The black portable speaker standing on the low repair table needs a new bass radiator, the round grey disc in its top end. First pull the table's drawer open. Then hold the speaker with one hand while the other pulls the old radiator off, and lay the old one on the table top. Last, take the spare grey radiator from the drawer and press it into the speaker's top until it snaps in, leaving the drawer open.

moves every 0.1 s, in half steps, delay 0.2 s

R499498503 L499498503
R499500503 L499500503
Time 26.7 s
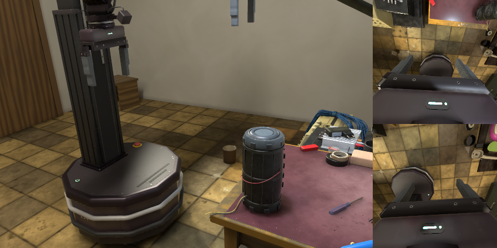C521 R446545454500600500446500416110e375452453 L541519503500600500446500416110e484473573

R499506503e503510501 L499506503e503506496
R499516503e503520501 L499516503e503516496
R499524503e502528499 L499524503e503524496
R500530500e504534498 L499530503e503532496
R500536500e503540501 L499538503e503538496
R499544503e503544501 L499544503e504540498
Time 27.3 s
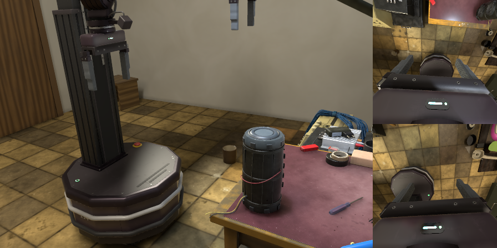C521 R446550454500600500446500416110e375458453 L541524503500600500446500416110e484478573

R499552503e504546503 L499550503e504540498
R499548503e504546503 L499548503e503538496
R499540503e503542501 L501542502e503538496
R499536503e502542499 L501538502e503538496
R501538502e503542501 L499538503e504540498
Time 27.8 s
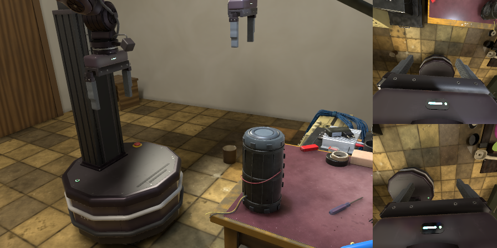C521 R446563454500600500446500416110e375470454 L541537503500600500446500416110e484489573

R499536503e503542501 L498536501e501538497
R498538501e503542501 L499538503e501538497
R498538501e502540499 L499536503e503538496
R501538502e503542501 L499540503e502538499
R501538502e503542501 L499538503e504538498
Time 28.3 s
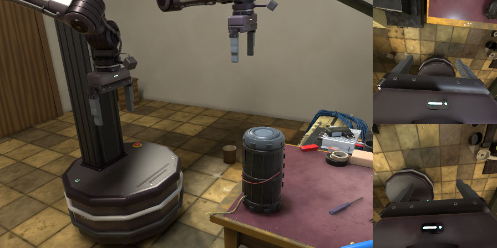C521 R446575454500600500446500416110e375481454 L541549503500600500446500416110e484500573

R499538503e502542499 L499538503e503538496
R498536501e502540499 L501536502e503538496
R498538501e502542499 L501538502e503538496
R499538503e502542499 L498538501e501540497
R499540503e503544501 L498540501e501540497
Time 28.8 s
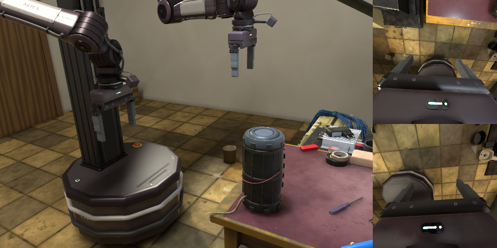C521 R446586454500600500446500416110e375492454 L541560503500600500446500416110e484511573

R501538502e503542501 L499538503e502540499
R501540502e503542501 L499540503e502540499
R500540500e503542501 L499542503e501540497
R498536501e502542499 L499538503e501540497
R499538503e502542499 L500538500e501540497
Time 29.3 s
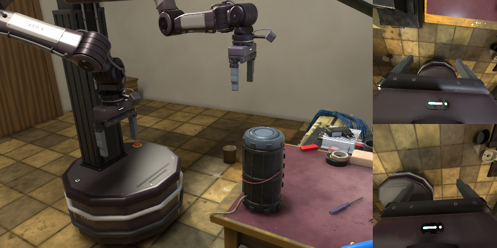C521 R446597454500600500446500416110e375503454 L541571503500600500446500416110e484523573

R499540503e503544501 L500538500e503540496
R501540502e503544501 L499540503e502540499
R501538502e503542501 L499538503e502540499
R500538500e502542499 L499540503e502540499
R498540501e502542499 L501540502e501540497
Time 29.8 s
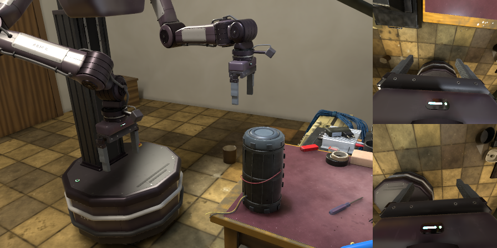C521 R446608454500600500446500416110e375515454 L541581503500600500446500416110e484534573

R498538501e502542499 L501540502e501540497
R499534503e502542499 L498534501e501540497
R501528502e501540497 L498528501e501540497
R500520500e502530499 L499520503e501528497
R500510500e503516501 L501510502e502514499
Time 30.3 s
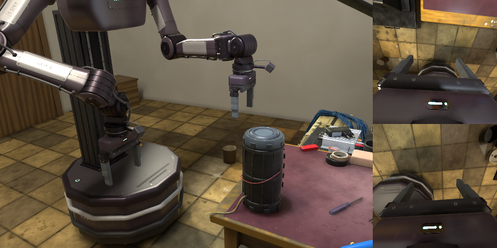C521 R446618454500600500446500416110e375526453 L541592503500600500446500416110e484546573

R499504503
L499502503
hold
hold
hold
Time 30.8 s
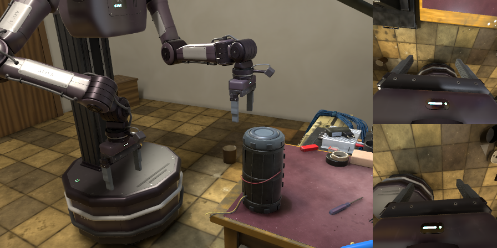C521 R446620454500600500446500416110e375528453 L541594503500600500446500416110e484548573

R525502501495500494460 L498482483495502494468
R556506500490500485460 L498464461489502488500
R584508501484500479460 L497448443486504482500
R602510501480500474500 L495436430484506477500
R611508501478500471500 L495430426481506476500
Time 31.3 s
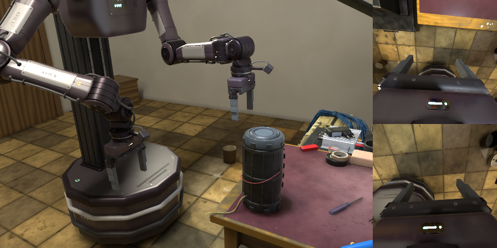C521 R457622454509599493446499416110e377531455 L541587495508599494444500417105e485547572

R611508501479500468460 L496428423480506474500
R613508500479498468465 L494426422480506474500
R611508501479498468500e553518502 L494426424480506474500
R612508503479498468500e560518503 L496426423480506474500
R612508503479496468500e569522512 L496426423481506476500
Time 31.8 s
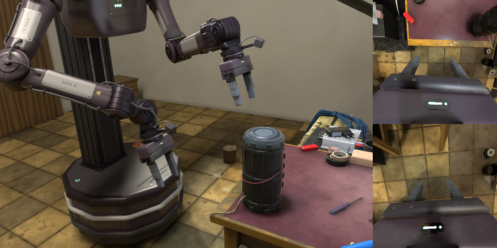C521 R488625455535590476446499416048e387537458 L539568474531592476439499421078e491543568

R611508506481494467500e574524520 L494428427481506476500
R612510507483492468500e580524528 L494432431482504478500
R608510509483492468500e584522535 L495446446484504481500
R601508508483492471500 L496462462489504488500
R581506508485492476500 L497478481495502494500
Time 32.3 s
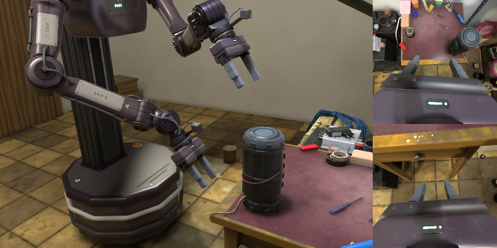C521 R515628456558574466450500414048e408543464 L538551456547579461436500423078e498535562

R556502505491494482500
R529500503494498489500
hold
hold
hold
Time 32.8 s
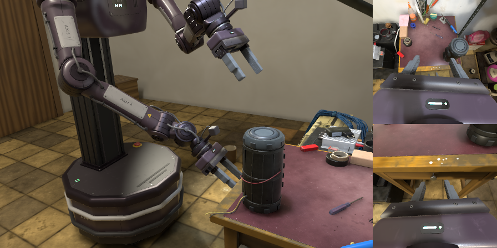C521 R531630457571560462453500412048e419545471 L538547452550576458435500424078e499534560

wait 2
L500498504
hold
R499496503
L499498503
hold
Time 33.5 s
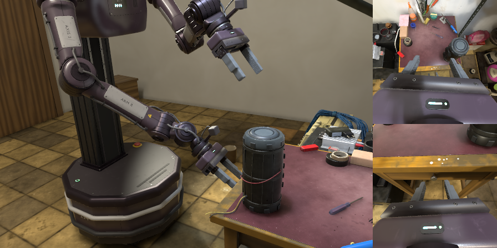C521 R531630457571560462453500412048e419545471 L538547452550576458435500424078e499534561

hold
R512510494
R526520489
R532522488
R529524487
R528522488
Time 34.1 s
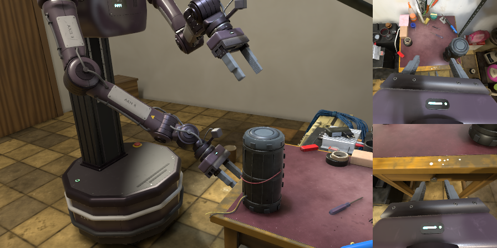C521 R535633456571560462453500412048e426545475 L538547452550576458435500424078e499534561

R524518490
R513508495501498502500
R503500501
R499498498500500500500
hold
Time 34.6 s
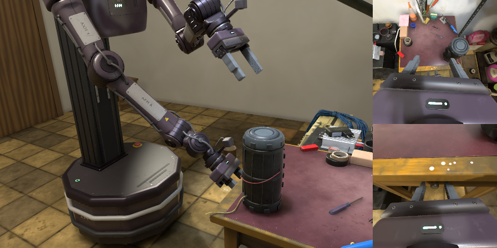C521 R541638453571560463454500411048e436543482 L538547452550576458435500424078e499534561

hold
R500498500500500500460
R500498500500500500460
R500496500500500500460
hold
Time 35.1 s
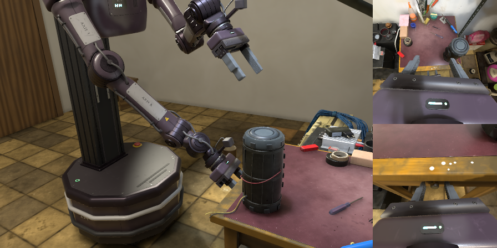C521 R541638453571560463454500411048e437543483 L538547452550576458435500424078e499534561

R498496501500500500465
hold
hold
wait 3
R495498503
R480498510
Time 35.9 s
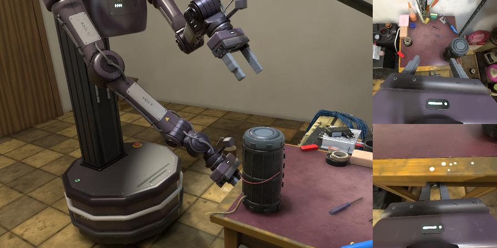C521 R541638453571560463454500411021e437543482 L538547452549576458435500424078e499534561

R464498521
R449498531
R441498538
R433498541
R428498544
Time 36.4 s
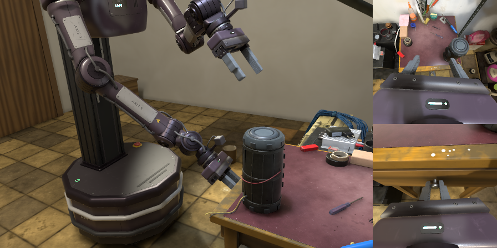C521 R531638459571560463453500412021e424547478 L538547452549576458435500424078e499534561

R426498545
R428498544
R427498542
R427500542
R427500542
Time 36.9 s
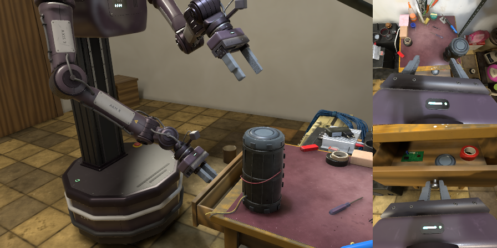C521 R511638472571560463454500411021e406550476 L538547452549576458435500424078e499534561

R429500541
R433500537
R441500530
R452500525
R464500517
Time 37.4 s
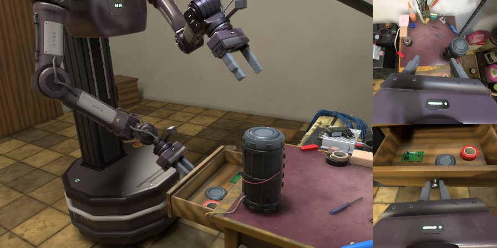C521 R496638482571560463454500411021e394550478 L538547452549576458435500424078e499534561

R477500507
hold
hold
hold
R500498500500500500500
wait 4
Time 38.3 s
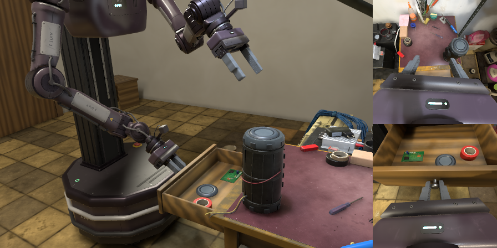C521 R492638485571560463454500411021e392550479 L538547452549576458435500424078e499534560

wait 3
R498498501500500500540
R497498499500500500540
R494498497500500500540
R494498497500500500540
R496498502500500500540
R499500503500500500540
R501500502500500500540
R501498502500500500540
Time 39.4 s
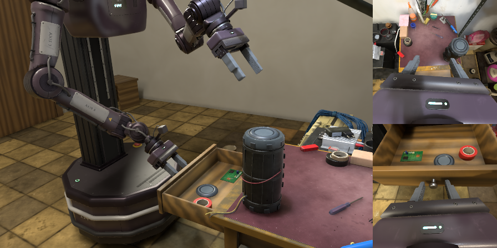C521 R491638484571560463453500411061e391550478 L538547452550576458435500424078e499534560

R501498502500500500540
R500498500500500500540
R500498500500500500540
R500498500500500500534
hold
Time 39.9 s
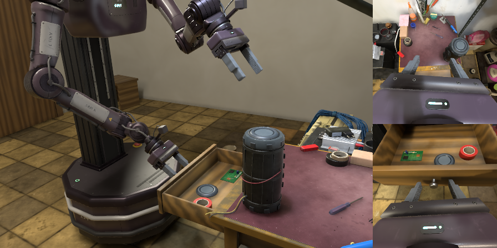C521 R491638484571560463454500411084e391550478 L538547452550576458435500424078e499534561

hold
hold
hold
R496494502
R483476506499500498500
R475454508498498496500
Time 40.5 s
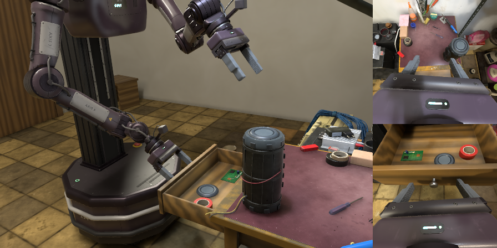C521 R491637484571561463453500411110e391549478 L538547452550576458435500424078e499534561

R486430491497492490500
R507410469495488482500
R522406455493486479500e480458436
R531406446494486476500
R534410440494486476500
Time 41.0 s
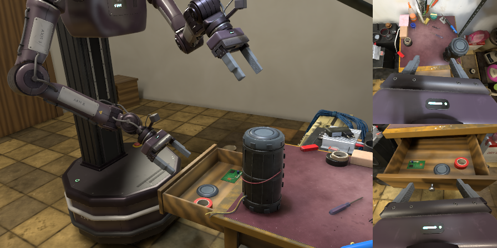C521 R489620480578553466459502409110e382542466 L538547452550576458435500424078e499534560

R536416434494484476500
R539426428494484476500
R542436420494484476500
R544446414494484476500
R544454412494484476500
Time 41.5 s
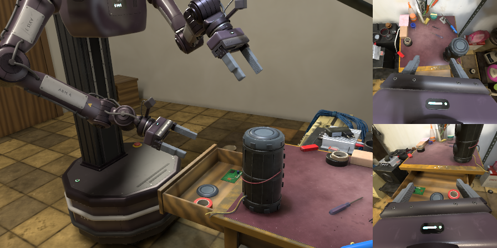C521 R499598462592532476473505404110e380530453 L538547452550576458435500424078e499534561

R544462412495486478500e530490480
R544464412493486479500
R543464410493486479500
R542466411495486478500
R543466413495486478500
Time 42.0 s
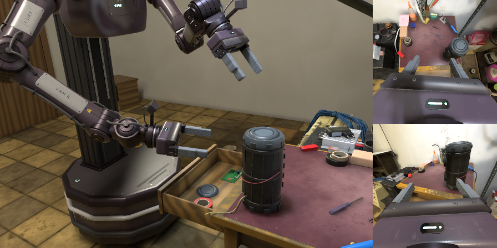C521 R512587437599510489489504401110e389528448 L538547452549576458435500424078e499534561

R540470421494486480500
R530474437494490485500
R518480457496494488500
R508488480
R503496496
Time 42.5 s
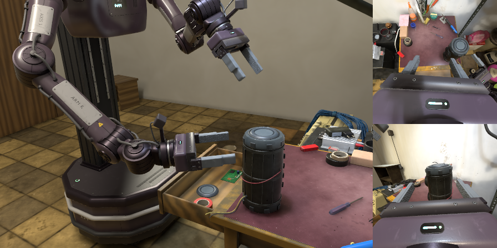C521 R522580416600492501501501400110e405533451 L538547452549576458435500424078e499534561

hold
hold
R523494501
R547492503
R563490504
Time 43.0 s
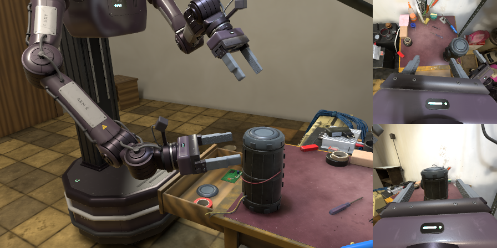C521 R524579414599490501501500400110e408533451 L538547452550576458435500424078e499534561

R563490504
R557488502
R546490501
R526494502
hold
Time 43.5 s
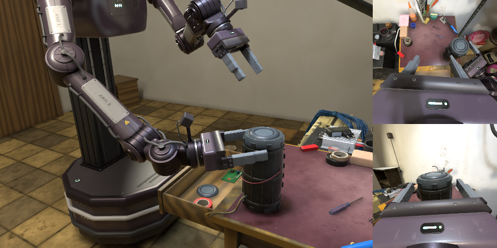C521 R540577414599490501502500400110e424533456 L538547452550576458435500424078e499534561

hold
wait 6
R499496503500500500460
R499496503500500500460
R497494504500500500460
hold
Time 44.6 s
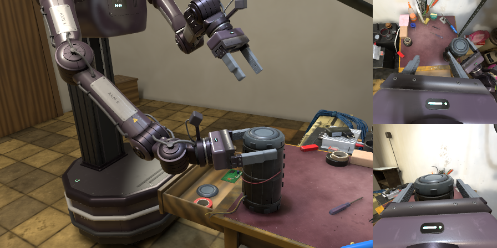C521 R542577414600490501501500400110e425533456 L538547452549576458435500424078e499534561

R499496503498500501460
R499498503498500501460
R498498501499500498490
R498498501499500498490
R501490506498498501490
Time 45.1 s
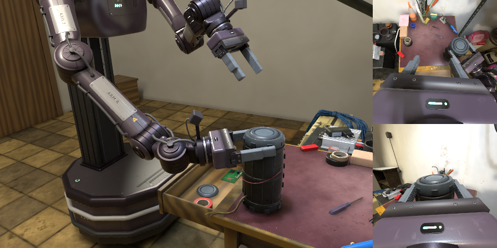C521 R541577414599490502502501400090e425533456 L538547452550576458435500424078e499534561

R503478514498496501500
R511472535500492500500
R519478558499484498500
R527486574499478498500 L506506499
R532490583499474498500 L517522489
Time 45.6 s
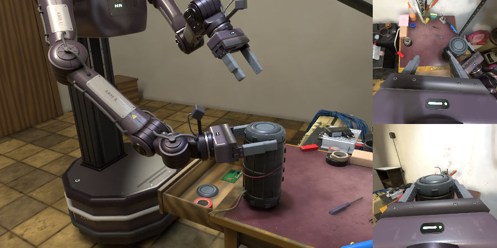C521 R544574421599491508508500400090e422532453 L538547452550576458435500424078e499534561

R528492580499476498500 L526536480
R523496571500478500500 L533542476
R520494560500482500500 L533542476
R515492546499486498500 L526534480
R507494530499492498500 L517522489
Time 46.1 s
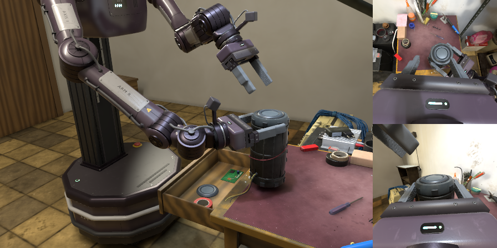C521 R551574440595491529529500404090e429531455 L546557446549576458435500424078e498531557

R503494514 L505508497
hold
hold
hold
L508510494497500499500
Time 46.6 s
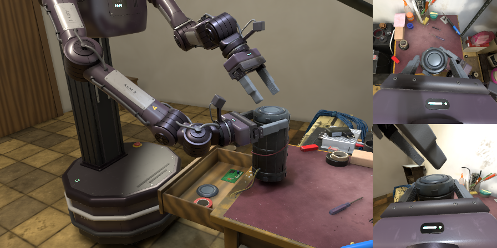C521 R553574444594490533533499406090e430531456 L548560444549576458435500424078e498530555

L515522485
R499494503502500499500 L514524488497502499500
L508520494
R497494504 L503518501499500503500
L499514503
